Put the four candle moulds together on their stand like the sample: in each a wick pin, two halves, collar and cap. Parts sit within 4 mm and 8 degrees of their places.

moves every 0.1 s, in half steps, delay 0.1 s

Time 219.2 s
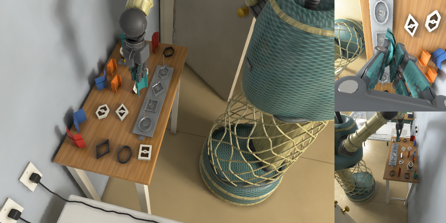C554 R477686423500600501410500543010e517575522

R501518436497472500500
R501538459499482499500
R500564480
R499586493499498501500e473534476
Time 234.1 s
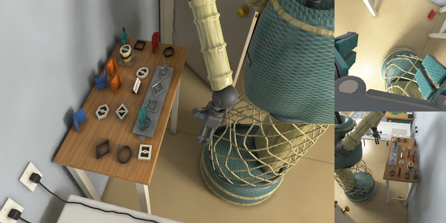C554 R540731395479598504519500598110e525586469

R501500501 B494500431
B494500427
B493500423
B493501420
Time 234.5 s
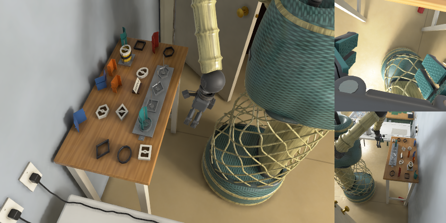C554 R532731416481598508538500592110e533586491

B493501418
B492501417
B492501417
R500498500 B493501417
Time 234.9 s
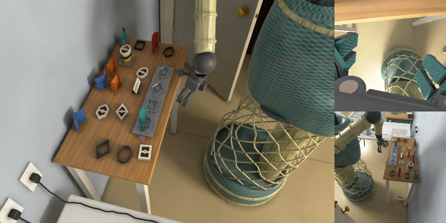C554 R529731443483598512560500580110e548586516

B493501419
B493501421
R501500499 B493500425
B494500429
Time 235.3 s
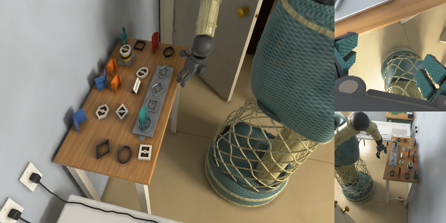C554 R532731470487598516577500563110e568586536

B494500433
B494500439
B495500446
R500500497 B496500453
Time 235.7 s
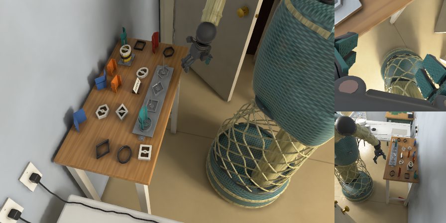C554 R540731491490598518588500547110e589586549

B497500460
R499500499 B497500468
B498500476
B499500484
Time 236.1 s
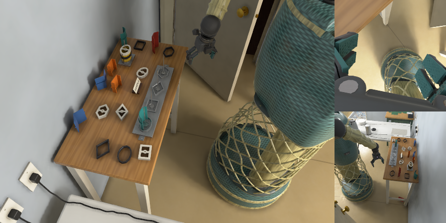C554 R547731502493598519594500535110e602586554

R499500499
B497500504
B493500516
B487500528
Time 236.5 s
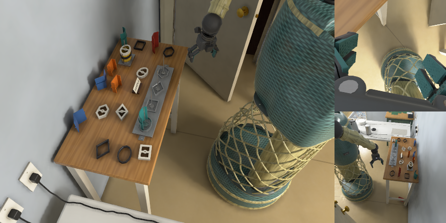C554 R548731504493598520594500533110e605586554

R499498496 B482499539
Re499504504 B477499550
R500500497 B473499558
B470498565
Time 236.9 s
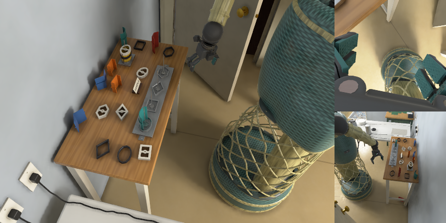C554 R546731486491598519590500543110e597587543

R501500499 B467498572
R500500497 B464498576
B463497578
B463497580
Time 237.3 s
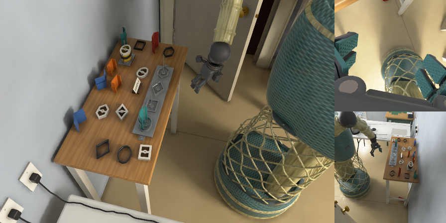C554 R549731452487598517579500561110e587587518

B464497576
B465498572
B468498568
B471498563
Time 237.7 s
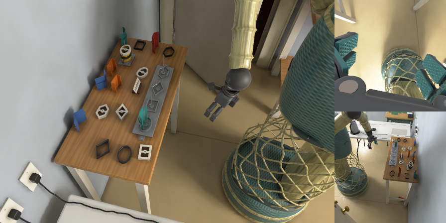C554 R561731416484598513563500578110e582587489

B475498554
B479499543
B484499533
R499500504 B489499522
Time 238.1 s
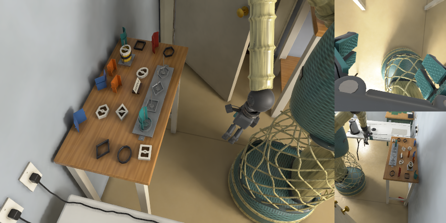C554 R574731392482598511549500587110e583587468

B495499511
hold
hold
hold
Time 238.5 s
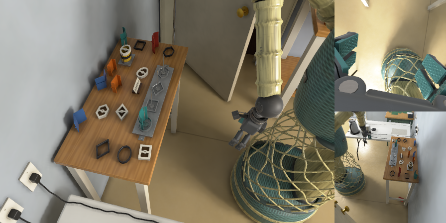C554 R578731388481598510546500589110e584587463

hold
B500500500
R500504500
R500512500e500512500
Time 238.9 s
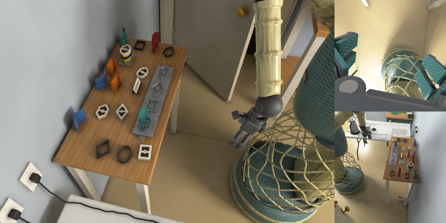C554 R578731387481598510546500589110e584587463

R500518500e501520501
R500524500e501526501
R500528500e500530500
R500538500e500538500
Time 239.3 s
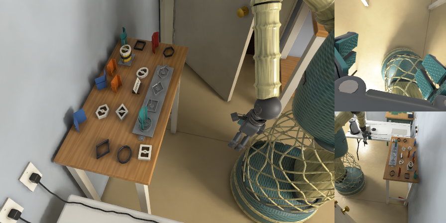C554 R578735388481598510546500589110e584590463

R500544500e500542500
R500548500e500546497
R500552500e497548494
R500548500e499546496
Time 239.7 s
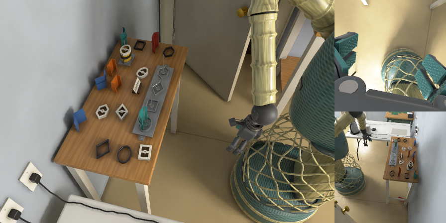C554 R578744388481598510546500589110e583599463

R500544500e500542497
R500542500e501540499
R500540500e500542500
R500540500e500542500
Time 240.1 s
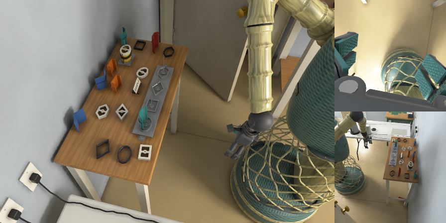C554 R578755388481598510546500589110e583609462

R500540500e501540501
R500542500e501542501
R500542500e499544501
R500540500e499542501
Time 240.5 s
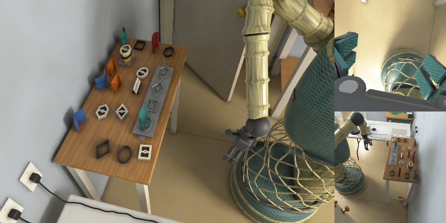C554 R578764388481598510546500589110e583618462

R500538500e500540500
R501538499e500540500
R500540500e500540500
R500540500e500540500
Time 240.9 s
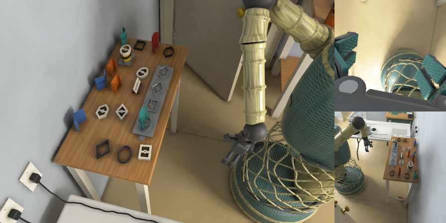C554 R578772387481598510546500589110e583627462

R500540500e500540500
R501538501e500540500
R501540501e501538499
R500540500e501540499
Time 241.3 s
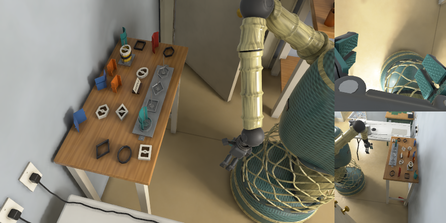C554 R578781388481598510546500589110e583635462

R500542500e499544499
R500538500e500540500
R500538500e500538500
R501538499e500538500
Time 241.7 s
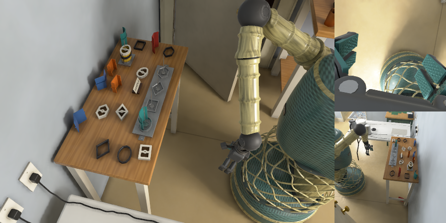C554 R578790388481598510546500589110e583644462

R500538500e500540500
R500538500e501538501
R500540500e500540500
R500540500e500540500
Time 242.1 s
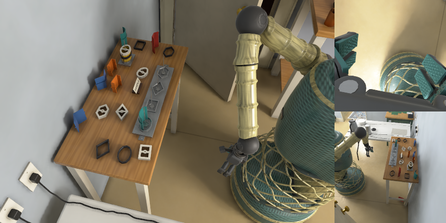C554 R578798388481598510546500589110e583652462

R500540500e500540500
R500540500e500540500
R500540500e500540500
R500540500e500540500
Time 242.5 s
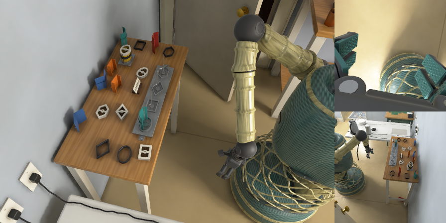C554 R578807388481598510546500589110e583661462

R500538500e500540500
R500540500e500540500
R500540500e500540500
R500538500e501540501
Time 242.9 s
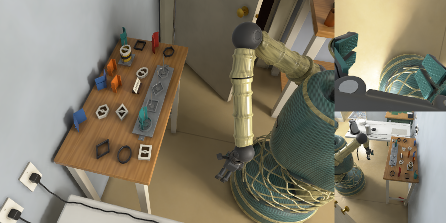C554 R578815388481598510546500589110e583670462

R500540500e500542500
R500542500e500542500
R500540500e501542501
R500534500e503540506
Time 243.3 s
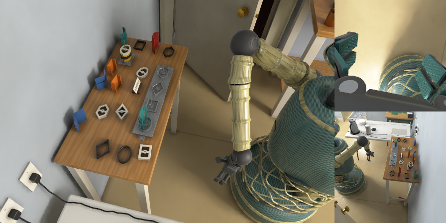C554 R578824388481598510546500589110e583679462

R501526499e501534507
R501520499e501524504
R500514500e500516500
R500510500e499508499
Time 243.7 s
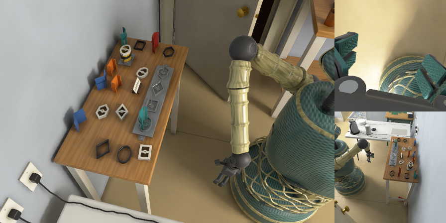C554 R578830388481598510546500589110e584686463

hold
hold
hold
R497508506499492499484
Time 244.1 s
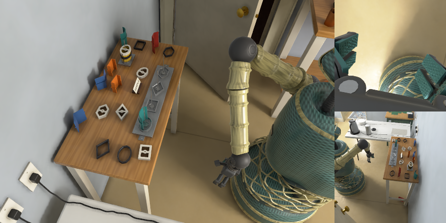C554 R578831388481598510546500589110e584687463

R492518511499482496500
R482532524496468490500e472538551
R476544535496454484500e459556575
R469556548496442482500e453572592
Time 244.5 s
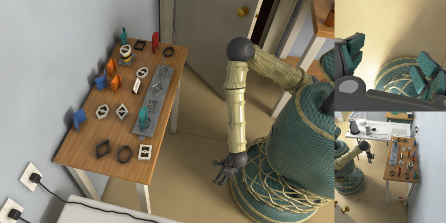C554 R576835390484598506533500594094e580690469

R466562554497436480500e456582595
R465564558500432480500e462590592
R465562561503432480500e467592581
R463560562506432480500e473588569
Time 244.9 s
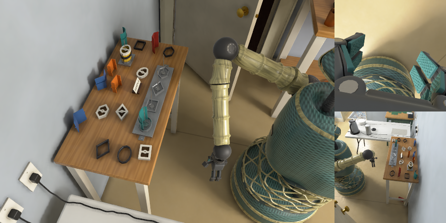C554 R569848401497600500488500599094e571708489

R462562566508430480500e479578552
R459564572513426482500e482574535
R455566576517424483500e483566517
R452568582518422484500e484556499
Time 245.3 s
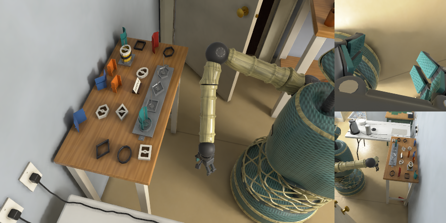C554 R561861416511599508440500580094e566726501

R452566585521422487500e487540487
R449564585523422492500e487536476
R446562585524424496500e489526469
R445562586524426499500e490520465
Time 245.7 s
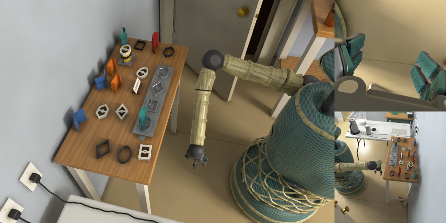C554 R550876434511595529406501534094e563736501

R443558588524428501500e493512467
R442558586523430503500e493514467
R441556585521432507500e494510472
R438554585521434510500e494514477
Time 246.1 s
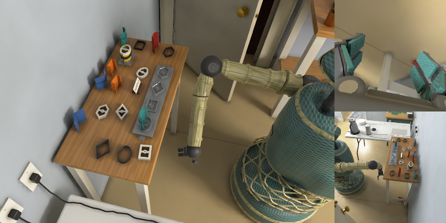C554 R539889453492589546402501482094e562741495

R436552583517436511500e496518487
R435550582516438513500e497522500
R433548583514440514500e497530508
R431548581511444514500e499536521
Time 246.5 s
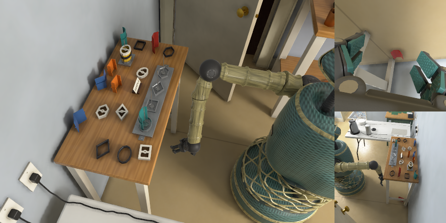C554 R526901472465581547421501439094e561745493

R428546578508450514500e501540538
R425544578507454513500e504548550
R424540573506464511500
R422536569503474508500
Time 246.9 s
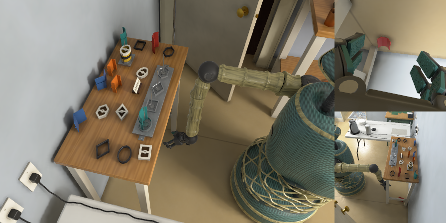C554 R510912489442574535448501414094e561754500

R429528557500486506500
R439520544
R456512527
R472506514
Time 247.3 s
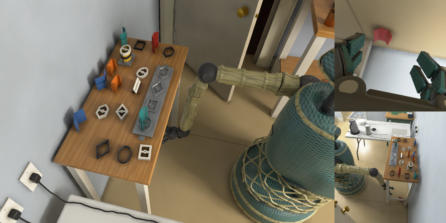C554 R496919503436571529459500409094e562763506

R486502506
R494498500
hold
hold
R493502504
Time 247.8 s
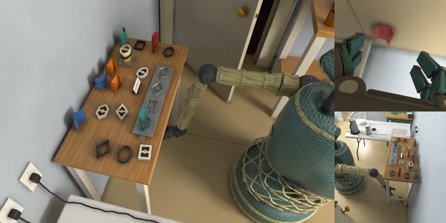C554 R492920505436571529459500409094e562765507

R486508508
R475516517
R463522525
R448530535
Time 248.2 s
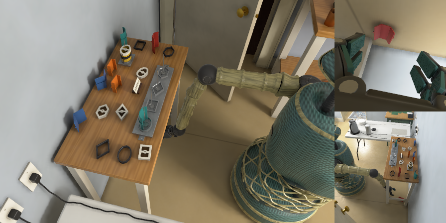C554 R489922507436571529459500409094e562767507

R438536542e506556503
R435540545500502500500e507566499
R436538544e507570493
R443532537e508564492
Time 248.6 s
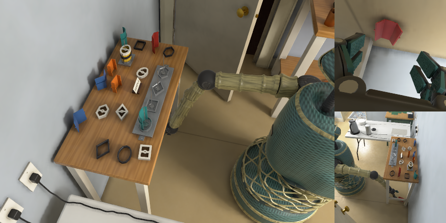C554 R477930515436571529458500409094e563779506

R455526531e508554492
R470518521e507538493
R483512511e504526496
R492502506e501512499
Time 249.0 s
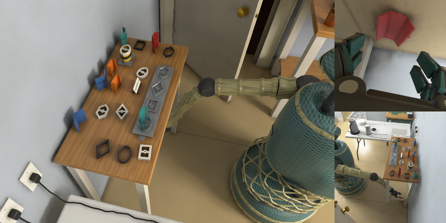C554 R467936522436571530458500409094e564791504

Re501502501
hold
hold
R500508503
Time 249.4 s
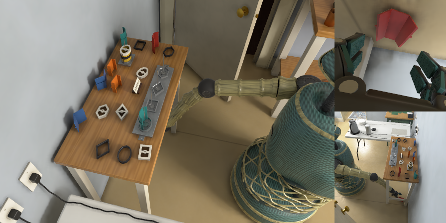C554 R466936523436571530458500409094e565792504

R501516504501502499500
R503528503
R500530500
R501532501
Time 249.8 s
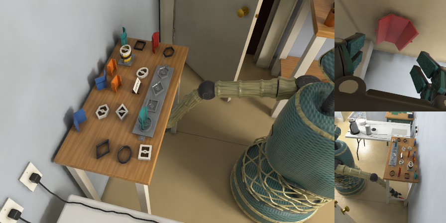C554 R466939523437571531457501410094e565796503

R500528500501500501494
R501524499
R501518499
R500508500
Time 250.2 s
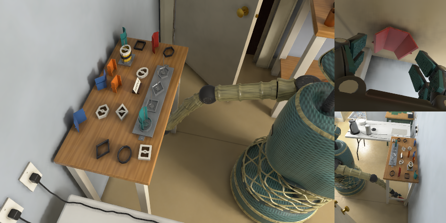C554 R466946524436571531457501410087e567803501

hold
hold
R499498499500500500479
hold
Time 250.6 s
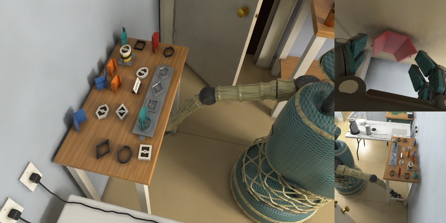C554 R466947524436571531457501410088e568805501

R500500500
hold
R501500501500500500493
R500500500
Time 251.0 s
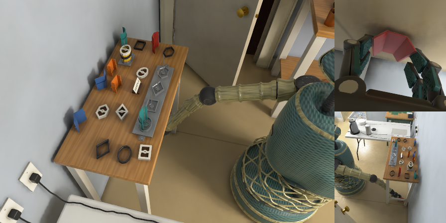C554 R466947523436571531457501410071e568805501

hold
hold
R500494500
R501488499
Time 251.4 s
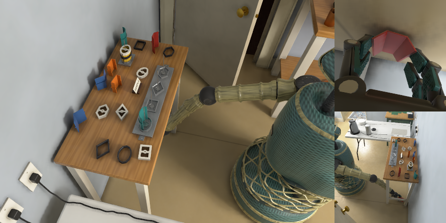C554 R466947524436571531457501410070e568805501

R504484496
R513482490
R525472480
R535458470e486430520
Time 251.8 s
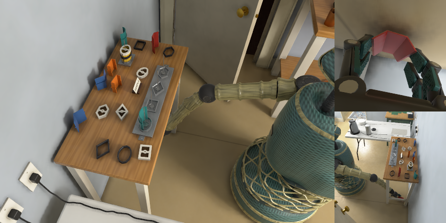C554 R468943522436571531457501410070e567800502

R551446460e483414517
R562438452
R569432448
R574432446
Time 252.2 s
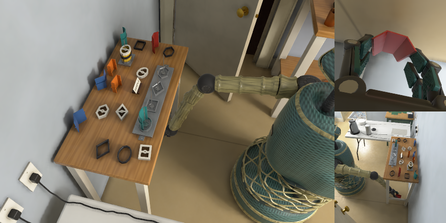C554 R479931512436570531457501410070e563783505

R574432443500504497500
R572432445499508496500
R574432446496514493500e496416479
R575434445494520489500e499414473
